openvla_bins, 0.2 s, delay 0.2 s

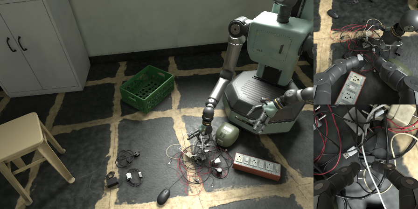R 324 260 1611, -6 89 46, -95 -19 25, 16, tips 0 -17 145, 23 103 129, 0 16 146, -23 101 131. L 522 75 1289, -70 49 52, 5 -69 72, 22, tips 0 21 145, 23 -103 129, 0 -18 146, -23 -103 129. Camera 1405, -9 -72 -69

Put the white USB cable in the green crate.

129 134 134 127 127 127 33 128 128 128 128 128 128 128 128 128 128 128 128 128 128 128 128 128 128 43 128 128 128 128 128 128 128 128 128 128 128 128
